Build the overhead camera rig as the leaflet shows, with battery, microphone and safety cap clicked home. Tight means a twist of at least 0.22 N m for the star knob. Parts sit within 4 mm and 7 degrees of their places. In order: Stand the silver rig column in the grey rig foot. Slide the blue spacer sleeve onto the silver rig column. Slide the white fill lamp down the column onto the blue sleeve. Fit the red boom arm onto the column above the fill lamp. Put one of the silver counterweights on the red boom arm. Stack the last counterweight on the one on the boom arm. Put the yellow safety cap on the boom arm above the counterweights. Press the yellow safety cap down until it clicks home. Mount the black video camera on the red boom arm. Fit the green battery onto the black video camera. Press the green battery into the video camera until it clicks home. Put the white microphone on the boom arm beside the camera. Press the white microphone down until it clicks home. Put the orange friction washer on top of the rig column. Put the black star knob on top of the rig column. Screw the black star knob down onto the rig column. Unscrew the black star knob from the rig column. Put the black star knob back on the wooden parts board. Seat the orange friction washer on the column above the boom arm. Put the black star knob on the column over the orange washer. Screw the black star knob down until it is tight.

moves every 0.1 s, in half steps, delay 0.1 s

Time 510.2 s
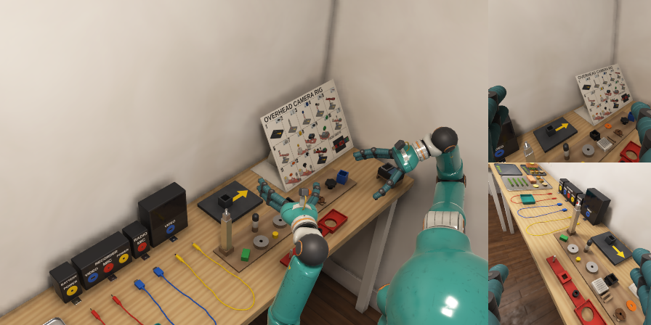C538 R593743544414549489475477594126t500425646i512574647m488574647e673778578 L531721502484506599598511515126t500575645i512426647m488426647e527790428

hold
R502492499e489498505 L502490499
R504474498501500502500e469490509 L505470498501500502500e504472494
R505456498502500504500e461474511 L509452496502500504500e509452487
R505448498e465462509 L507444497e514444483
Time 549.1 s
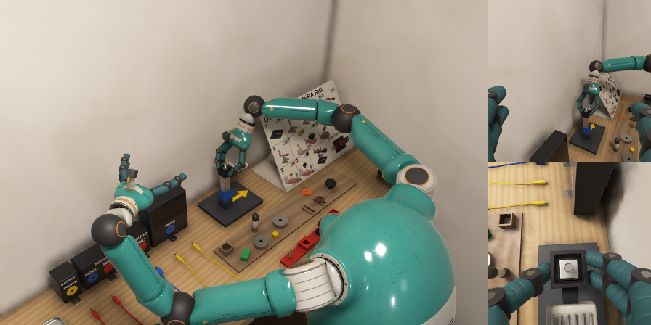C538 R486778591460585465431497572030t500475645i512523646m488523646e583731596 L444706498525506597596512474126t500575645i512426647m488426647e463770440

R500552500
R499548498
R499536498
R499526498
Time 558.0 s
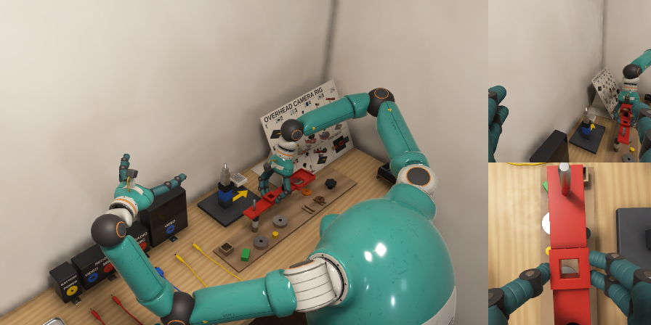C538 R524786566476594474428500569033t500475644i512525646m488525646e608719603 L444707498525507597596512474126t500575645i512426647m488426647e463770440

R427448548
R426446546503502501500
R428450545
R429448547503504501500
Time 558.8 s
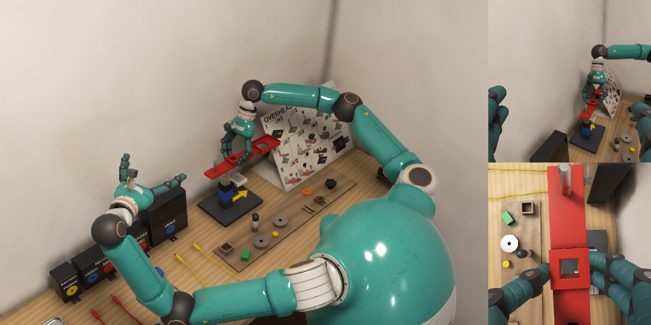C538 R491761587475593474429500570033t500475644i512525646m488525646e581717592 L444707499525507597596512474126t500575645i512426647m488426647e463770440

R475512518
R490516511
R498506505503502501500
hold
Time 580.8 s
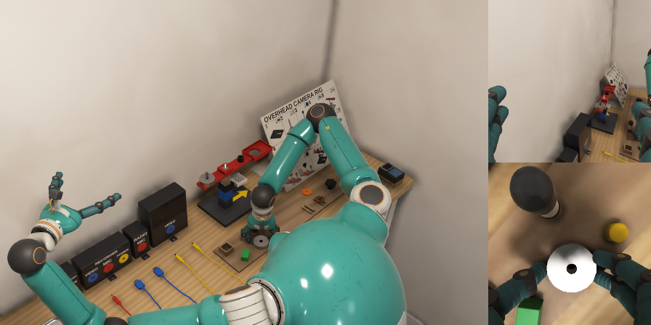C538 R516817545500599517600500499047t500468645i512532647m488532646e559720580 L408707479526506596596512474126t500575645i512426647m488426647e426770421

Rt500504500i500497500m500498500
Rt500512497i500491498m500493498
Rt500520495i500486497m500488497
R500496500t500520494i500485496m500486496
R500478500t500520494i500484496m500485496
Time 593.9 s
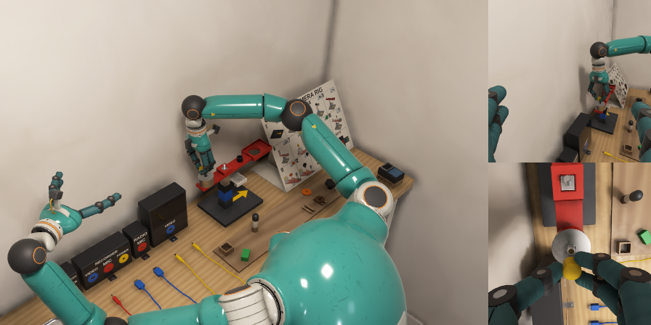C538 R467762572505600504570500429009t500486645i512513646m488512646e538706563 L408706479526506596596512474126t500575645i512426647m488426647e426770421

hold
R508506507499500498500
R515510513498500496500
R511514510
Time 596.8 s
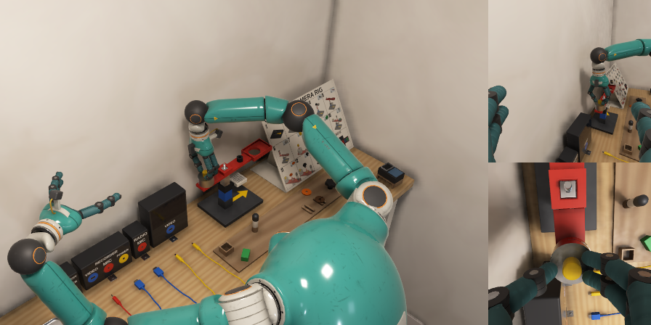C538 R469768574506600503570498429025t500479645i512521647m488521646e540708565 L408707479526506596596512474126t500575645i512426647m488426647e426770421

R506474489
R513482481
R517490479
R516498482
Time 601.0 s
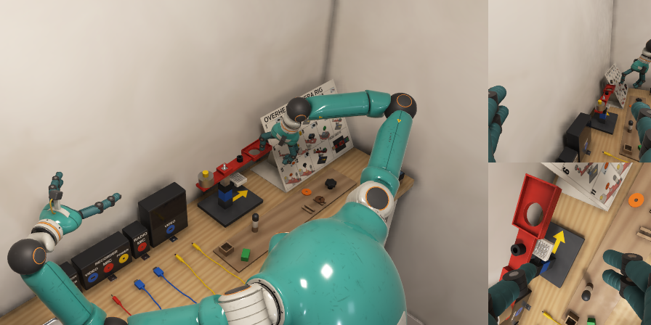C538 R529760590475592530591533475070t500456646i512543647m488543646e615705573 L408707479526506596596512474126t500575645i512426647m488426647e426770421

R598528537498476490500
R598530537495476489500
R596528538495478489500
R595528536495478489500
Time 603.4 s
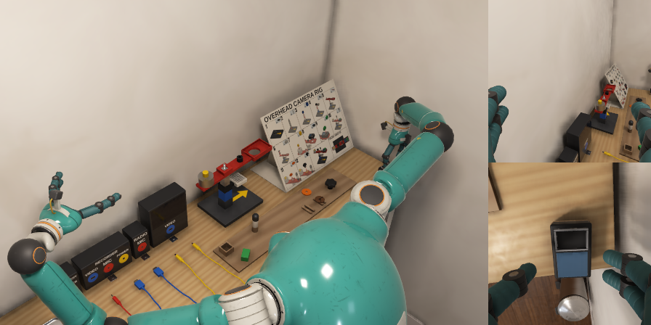C538 R642798633501600500578499563070t500456646i512543647m488543646e643721561 L408707479526506596596512474126t500575645i512426647m488426647e426770421

hold
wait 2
R500498500
hold
hold
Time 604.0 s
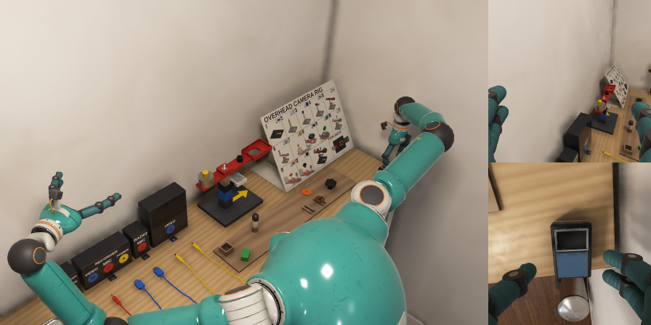C538 R642798633501600500578499563070t500456646i512543647m488543646e643721560 L408707479526506596596512474126t500575645i512426647m488426647e426770421

hold
R502518499
R503538501
R503548503
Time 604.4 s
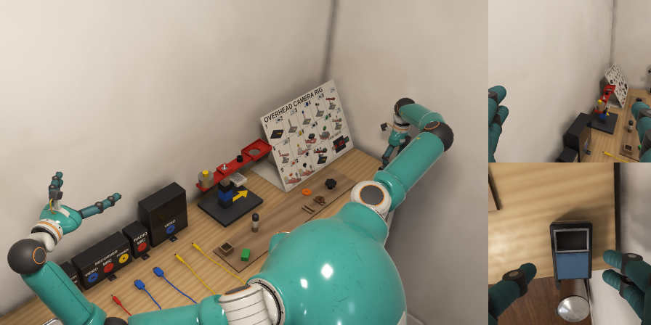C538 R642801633501600500578499563070t500456646i512543647m488543646e643721561 L408707479526506596596512474126t500575645i512426647m488426647e426770421

R503546503
R503540501499500503500
R500530500
R500516500
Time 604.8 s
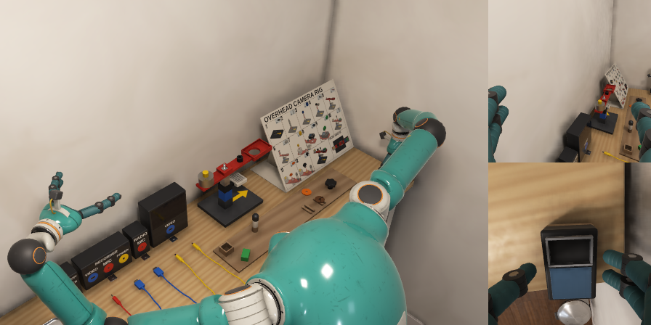C538 R642809633500600500578500563070t500456646i512543647m488543646e638721565 L408707479526506596596512474126t500575645i512426647m488426647e426770421

hold
hold
Rt500504500i500496500m500496500
Rt500505500i500495500m500495500
Rm500495500
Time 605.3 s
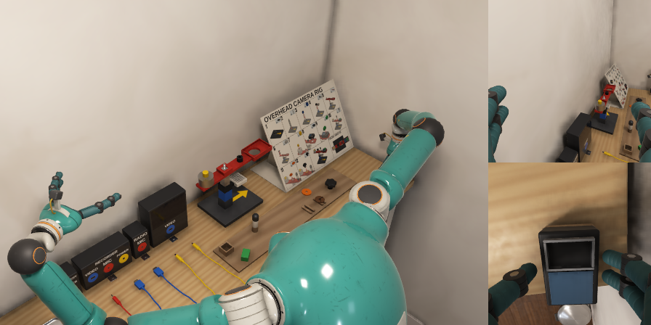C538 R642811633500600500578500563067t500457646i512541647m488541646e637722566 L408707479526506596596512474126t500575645i512426647m488426647e426770421

Rt500505500i500495500m500495500
Rt500505500i500495500m500495500
Rt500505500i500495500m500495500
Rt500505500i500495500m500495500
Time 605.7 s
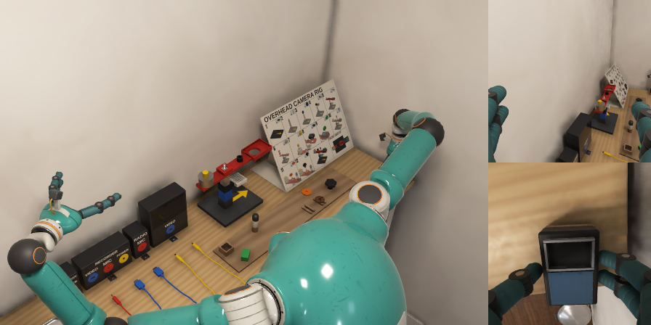C538 R642811633500600500578500563056t500463646i512536647m488536647e637722566 L408707479526506596596512474126t500575645i512426647m488426647e426770421

Rt500501500i500499500m500499500
Rt500513497i500491498m500491499
Rt500525492i500481495m500482496
R500498500t500533488i500474493m500474493
R500482500
R496466500500502500500t500533488i500473493m500473493
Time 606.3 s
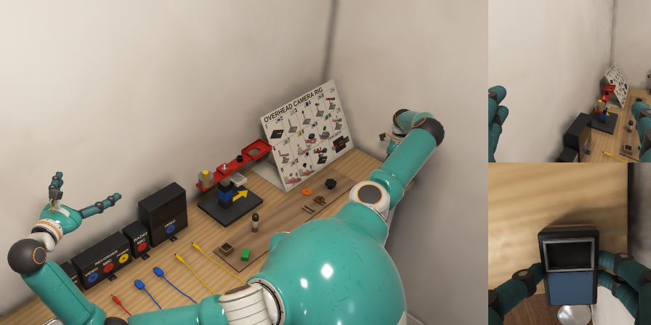C538 R642811633500600500578500563050t500467645i512534646m488534646e637722566 L408707479526506596596512474126t500575645i512426647m488426647e426770421

R476456495500508500500
R453450493502516499500e514488478
R431448492502522499500e512486484
R411442487502530499500
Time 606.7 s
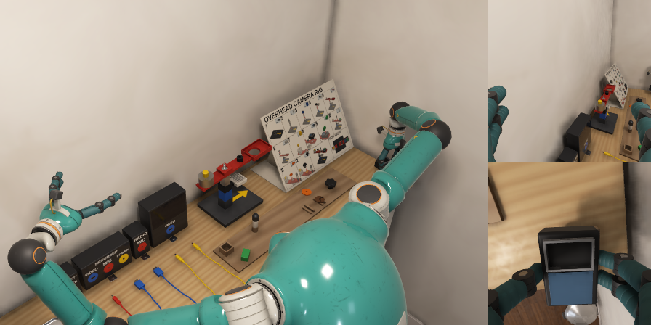C538 R636802632500600500582500557050t500467645i512534647m488534646e641721562 L408707479526507596596512474126t500575645i512426647m488426647e426770421

R403440489503530501500
R409448488502530499500
R409450488502530499500
R407452489503530501500
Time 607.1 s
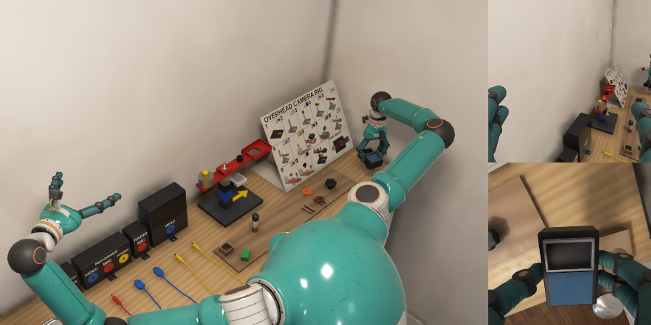C538 R618791630500600501592499539050t500467645i512534647m488534646e642718560 L408706479526506596596512474126t500575645i512426647m488426647e426770421

R407450489501530502500
R409450488501530502500
R409450488503530501500
R409450488502530499500
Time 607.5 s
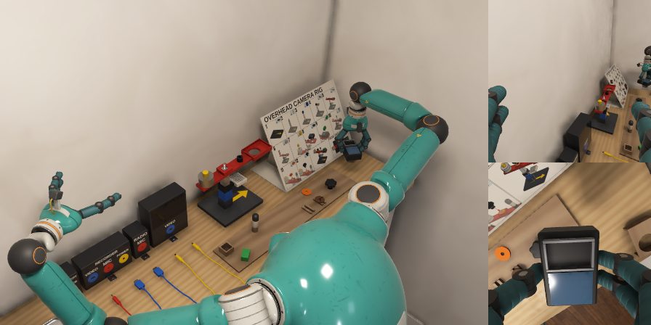C538 R598781627500600502598499518050t500467645i512534647m488534646e639718563 L408707479526506596596512474126t500575645i512426647m488426647e426770421

R409450488502530499500
R409450488503530501500
R411450487501532502500
R411450487501530502500e444482527
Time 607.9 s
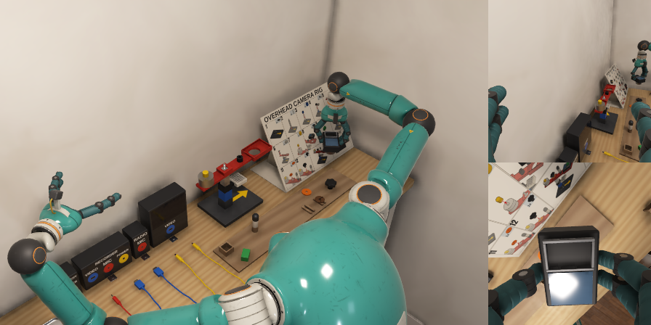C538 R576768624501600504600499492050t500467645i512534647m488534646e630716569 L408707479526506596596512474126t500575645i512426647m488426647e426770421

R409452488503530501500e441476524
R407454487503530501500e436474522
R404464486502530499500
R402468487502530499500
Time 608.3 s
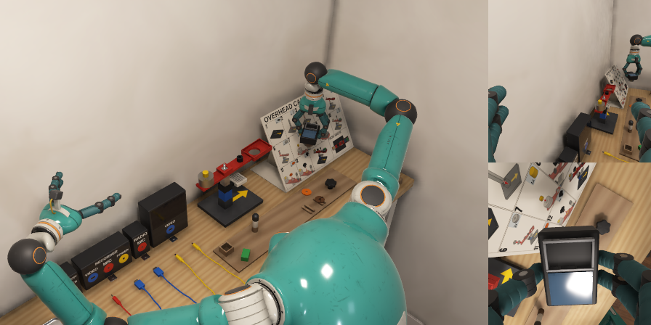C538 R556759621501600504595500470050t500467645i512534647m488534646e617712575 L408706479526506596596512474126t500575645i512426647m488426647e426770421

R399480486502530499500
R399488486503530501500
R398494487503530501500
R398498487503530501500
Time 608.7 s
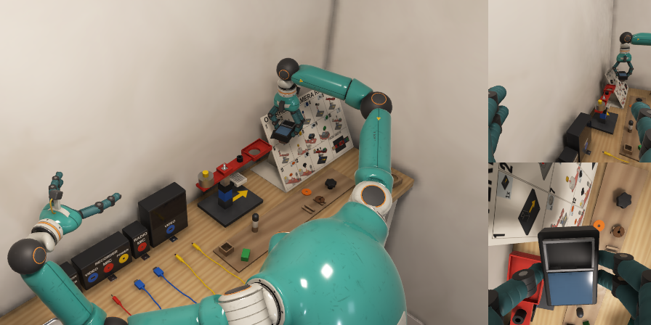C538 R537755618503600505587500452050t500467645i512534647m488534646e599709580 L408707479526507596596512474126t500575645i512426647m488426647e426770421

R401502485502530499500
R410506485502528499500e412494495
R439518490503520501500
R470528496503512501500
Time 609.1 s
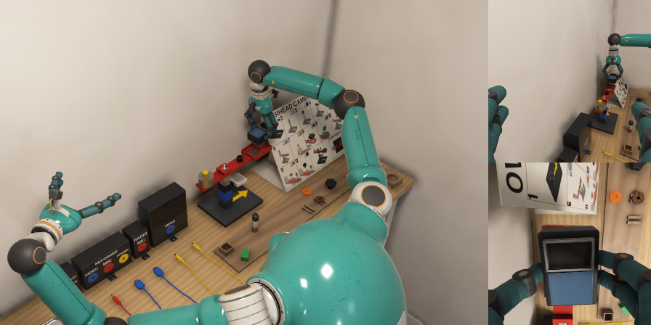C538 R515755615504600504574500433050t500467645i512534647m488534646e579708580 L408707479526507596596512474126t500575645i512426647m488426647e426770421

R493524499500506500500
R500508500
hold
hold
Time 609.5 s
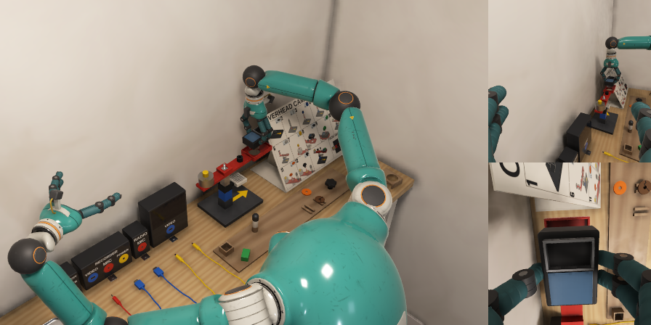C538 R511760614505600505570500429050t500467645i512534647m488534646e576709580 L408706479526507596596512474126t500575645i512426647m488426647e426770421

R502516505497500503500
R504532509494500505500
R504538509
R502534504
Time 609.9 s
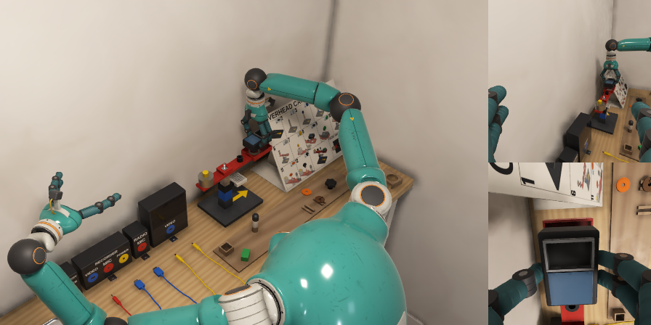C538 R512764616502600502570500429050t500467645i512534647m488534646e577711581 L408707479526507596596512474126t500575645i512426647m488426647e426770421

R500526500
R502516499
R503514501497500503500
R503516503495500504500
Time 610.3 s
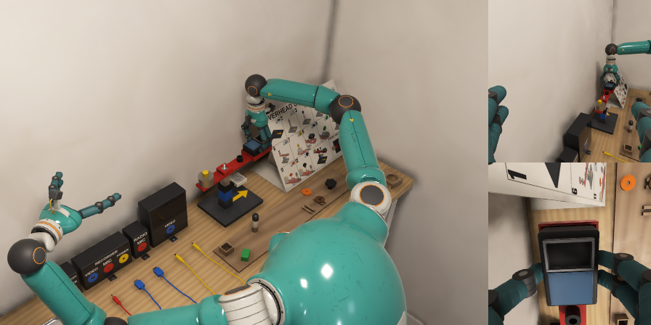C538 R512769616502600502570500429050t500467645i512534647m488534646e577713582 L408707479526506596596512474126t500575645i512426647m488426647e426770421

R505516506494500507500
R507516506493500508500
R507516506493500508500
R506516504492500506500
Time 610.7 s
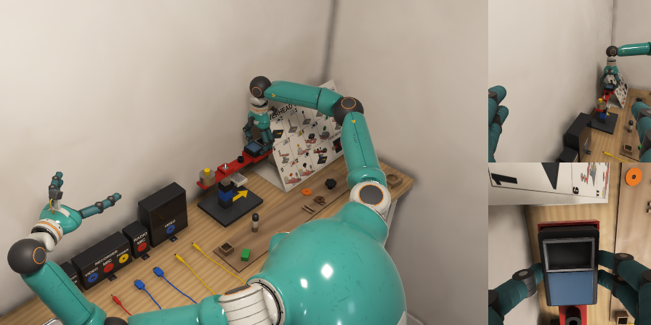C538 R513773617497600498570500429050t500467645i512534646m488534646e580716583 L408707479526506596596512474126t500575645i512426647m488426647e426770421

R503510503495500504500
hold
hold
R500502500t500525493i500479495m500479495
Rt500509498i500493499m500493499
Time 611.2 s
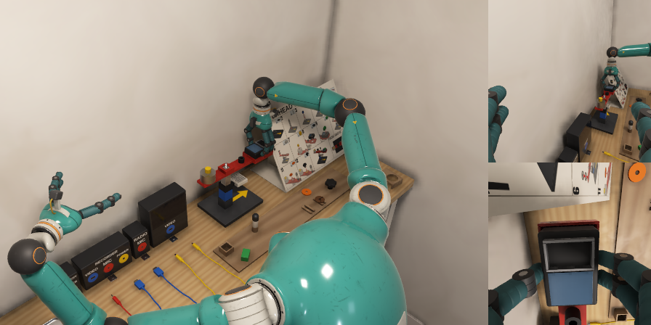C538 R513775618494600494570500429050t500467645i512534647m488534646e581717584 L408707479526506596596512474126t500575645i512426647m488426647e426770421

Rt500499500i500501500m500501500
Rt500498500i500502500m500502500
Rt500497500i500503500m500503500
Rt500497500i500504500m500504500
Rt500491500i500508500m500508500
Rt500493500i500506500m500506500
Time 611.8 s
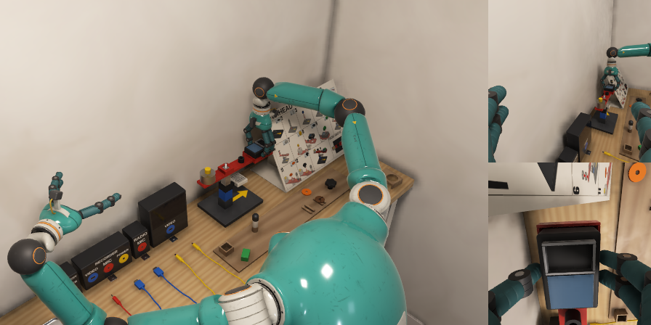C538 R513775618494600494570500429057t500463645i512537647m488537647e581717584 L408707479526506596596512474126t500575645i512426647m488426647e426770421

hold
Ri500501500
hold
hold
hold
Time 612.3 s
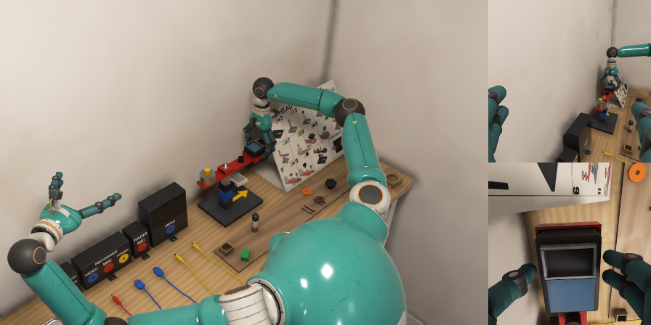C538 R513775618494600494570500429070t500456645i512543647m488543647e581717584 L408707479526506596596512474126t500575645i512426647m488426647e426770421

hold
R500496500
R501478502
R502454504t500505500i500496500m500496500
R501428502500498500500t500512500i500488500m500488500
R499418494502494499500t500512500i500488500m500488500
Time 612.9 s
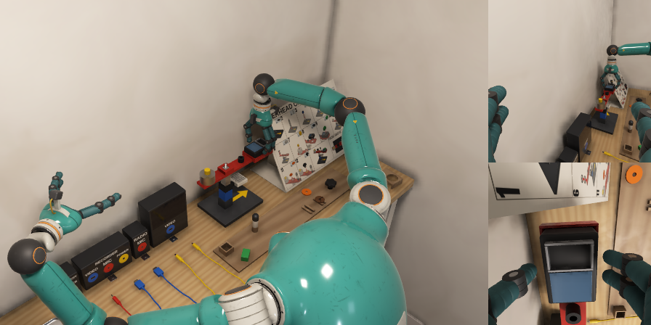C538 R514770618494600494570500429068t500457645i512542647m488542647e581716583 L408707479526506596596512474126t500575645i512426647m488426647e426770421

R496440467508488503500t500510500i500489500m500489500
R494474437517484508500t500508499i500494499m500494499e552470490
R493512420521484513500t500502500i500497500m500497500
R492538409522484514500t500508499i500493499m500494499
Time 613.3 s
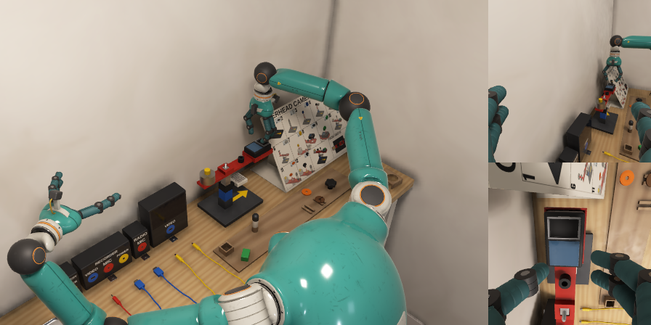C538 R513758611492600501576507435042t500471645i512529647m488529646e586709581 L408707479526506596596512474126t500575645i512426647m488426647e426770421

R491550407522484514500t500518495i500485497m500485497
R491550406522484514500t500499500i500500501m500500501
R491548406520484515500t500493502i500505501m500504501
R491548406516484512500
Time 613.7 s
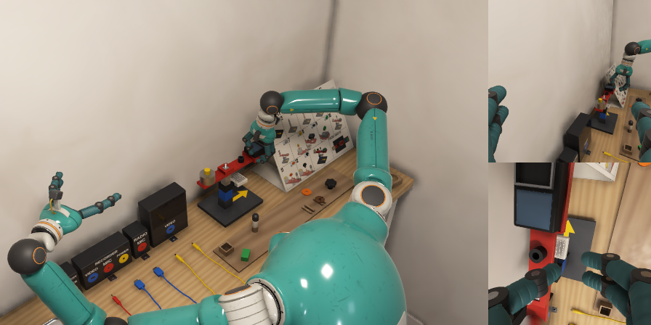C538 R511767592480597517581526447021t500482643i512520645m488520645e597709580 L408707479526506596596512474126t500575645i512426647m488426647e426770421

R490548408511484506500
R489550411505484498500t500498500e460498505
R489550411499484492500m500501500
R489546411492484486500
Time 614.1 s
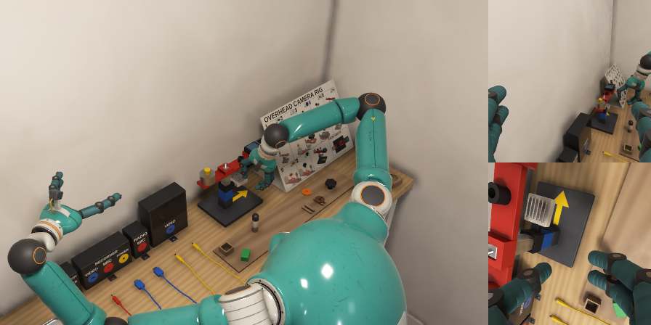C538 R508778572473594523585534460038t500472646i512527647m488527646e593710581 L408706479526506596596512474126t500575645i512426647m488426647e426770421

R489548413487486482500
R488548414486484478500
R485548413486484478500e410512494
R485546413484484479500e409514488
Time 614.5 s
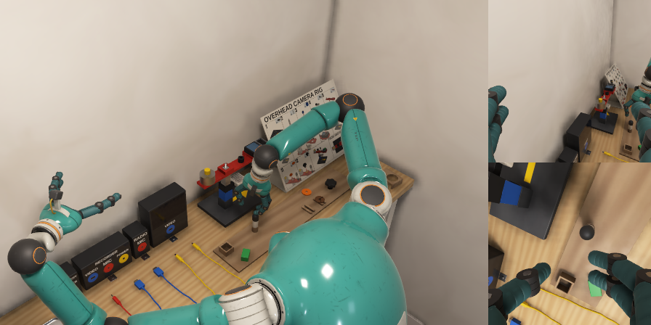C538 R506788552484598514593520468039t500471645i512528647m488527646e577712582 L408707479526507596596512474126t500575645i512426647m488426647e426770421

R487548418484484479500
R490548428487486482500
R494546452492490488500
R496540477496494495500
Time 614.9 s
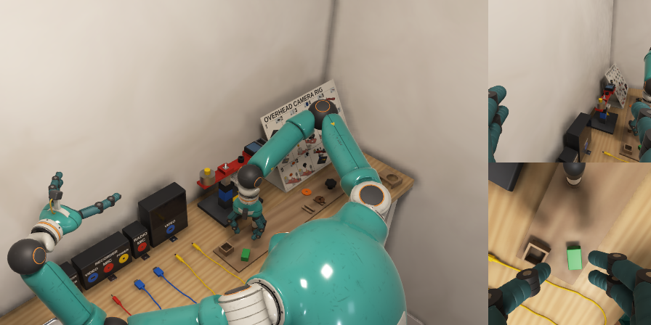C538 R503799534498600502598502478039t500471645i512528647m488527646e558717579 L408707479526506596596512474126t500575645i512426647m488426647e426770421

R499526494
hold
R500500500500500500500
hold
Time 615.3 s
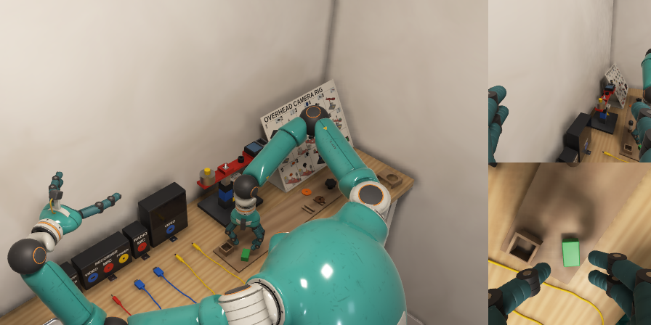C538 R503805531501600500598499481039t500471645i512528647m488527646e554721578 L408706479526506596596512474126t500575645i512426647m488426647e426770421

R500502500
R500516500
R502532499
R504540498
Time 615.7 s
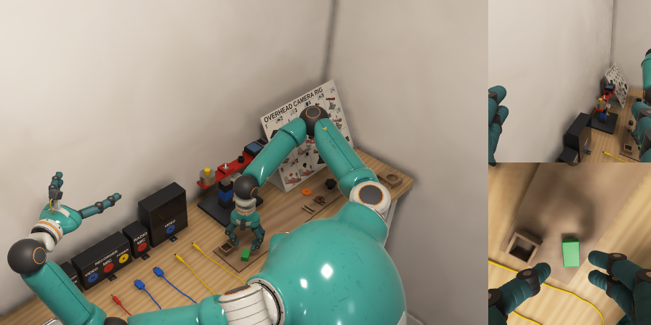C538 R503806531501600500598499481039t500471645i512528647m488527646e554721578 L408706479526506596596512474126t500575645i512426647m488426647e426770421

R501540497499498503500
R501534497
R502526499500500500500t500504500i500496500m500496500
Rt500505500i500495500m500495500
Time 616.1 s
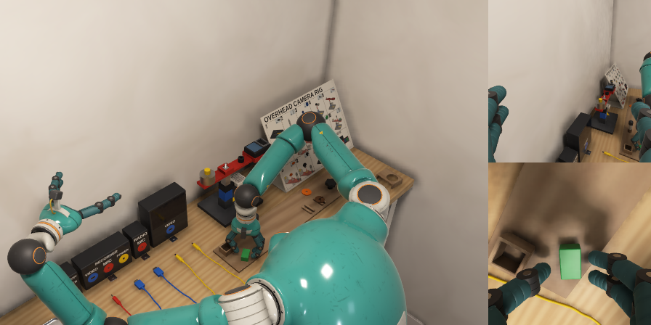C538 R503815531500600500598500481039t500471645i512528647m488527646e552727579 L408707479526506596596512474126t500575645i512426647m488426647e426770421

R500504500i500495500
Rt500504500i500495500m500495500
R500500500t500504500i500495500m500496500
Rt500504500i500495500m500495500
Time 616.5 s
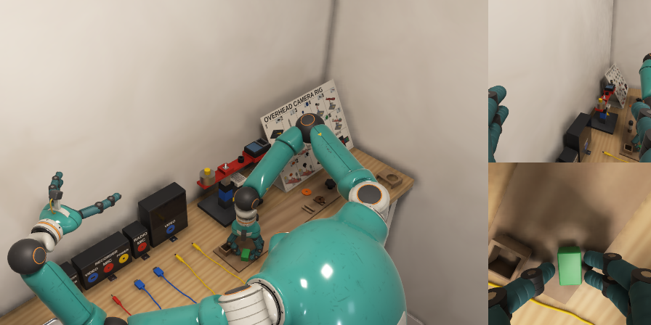C538 R503816531500600500598500481030t500476645i512523647m488523646e552728579 L408706479526506596596512474126t500575645i512426647m488426647e426770421

Rt500504500i500495500m500495500
Rt500504500i500495500m500495500
Rt500503499i500498499m500498499
Rt500510496i500493497m500493497
Rt500517493i500488495m500488495
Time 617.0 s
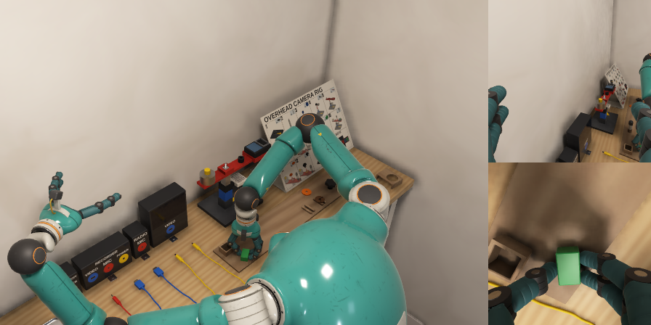C538 R503816531500600500598500481021t500480646i512518647m488518647e552728579 L408707479526506596596512474126t500575645i512426647m488426647e426770421

Rt500519492i500486495m500486495
R500496500i500485495
R501478506500506500500m500486495e509478500
R502456514500514500500
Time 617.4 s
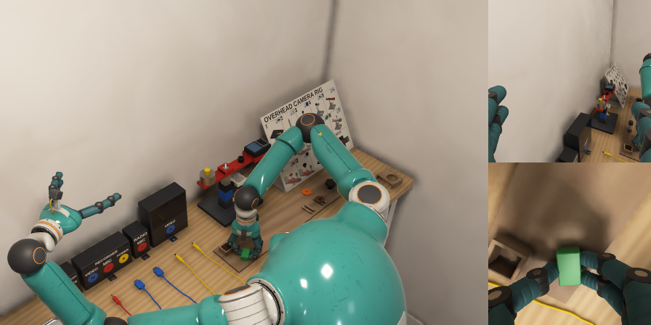C538 R503816531500600500598500481019t500482645i512517646m488517646e552728579 L408707479526506596596512474126t500575645i512426647m488426647e426770421

R505434535500530500500
R509424553499544498500
R510418561499552498500
R508416562499554498500
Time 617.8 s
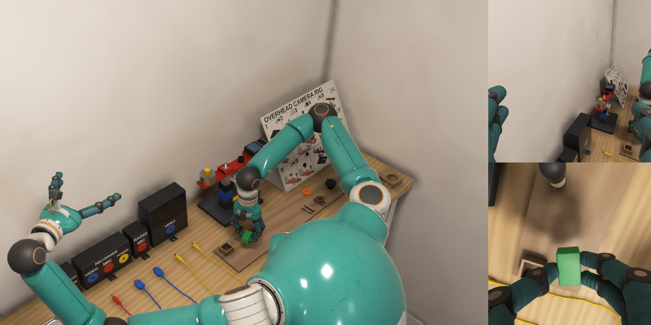C538 R505801540500600499590499456019t500482645i512517646m488517646e560719580 L408707479526506596596512474126t500575645i512426647m488426647e426770421

R508416562499554498500
R509416564499554498500e553458496
R509416564502556499500
R509416564501554497500
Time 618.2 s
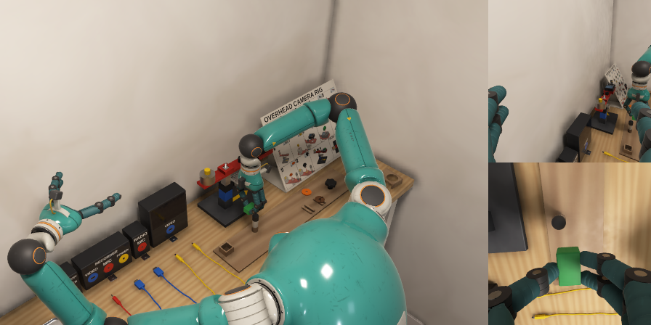C538 R507782553501600498565498424019t500482645i512517646m488517646e573710581 L408707479526506596596512474126t500575645i512426647m488426647e426770421

R509416564499554498500
R510422566499554498500
R510434570502554499500
R511448578502554499500
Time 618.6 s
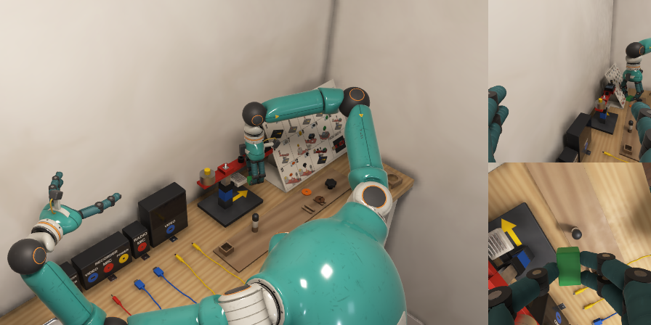C538 R509766566501600497533497406019t500482645i512517646m488517646e582705579 L408706479526506596596512474126t500575645i512426647m488426647e426770421

R514464586499554498500
R516478594500554500500e513498499
R516492600500554500500e509502500
R515496603500554500500e499506503
